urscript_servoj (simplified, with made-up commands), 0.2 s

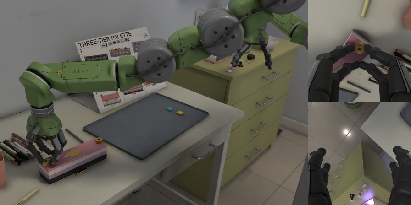R joints 10 -38 96 49 129 136 66, 436 -258 203, 0 0 -100, 60 80 0, 126, tips 18 -74 147, 18 74 147, -18 74 147, -18 -74 147. L joints 53 47 3 34 36 -102 -160, 439 642 72, 4 -6 -100, 75 66 0, 16, tips 19 15 146, 18 -17 146, -18 -6 143, -18 6 142. Torso joints 755. Base. Camera -418 964 695, 69 -57 -44, -61 -79 6
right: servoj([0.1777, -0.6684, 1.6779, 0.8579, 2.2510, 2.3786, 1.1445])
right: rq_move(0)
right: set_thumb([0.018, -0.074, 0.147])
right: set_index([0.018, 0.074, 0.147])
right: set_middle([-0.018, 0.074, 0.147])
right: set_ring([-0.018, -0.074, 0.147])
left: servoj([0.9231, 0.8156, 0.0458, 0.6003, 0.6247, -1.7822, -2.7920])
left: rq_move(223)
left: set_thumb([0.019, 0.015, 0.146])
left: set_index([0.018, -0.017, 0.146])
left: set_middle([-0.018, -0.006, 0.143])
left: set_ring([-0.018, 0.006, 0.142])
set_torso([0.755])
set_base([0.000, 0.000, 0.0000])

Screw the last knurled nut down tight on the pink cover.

right: servoj([0.1792, -0.6700, 1.6781, 0.8593, 2.2519, 2.3780, 1.1437])
left: servoj([0.9207, 0.7923, 0.0600, 0.6268, 0.6286, -1.8042, -2.8547])
left: rq_move(253)
left: set_thumb([0.019, 0.001, 0.140])
left: set_index([0.018, 0.003, 0.138])
left: set_middle([-0.018, 0.002, 0.138])
left: set_ring([-0.018, -0.002, 0.138])
set_base([0.000, 0.000, 0.0002])
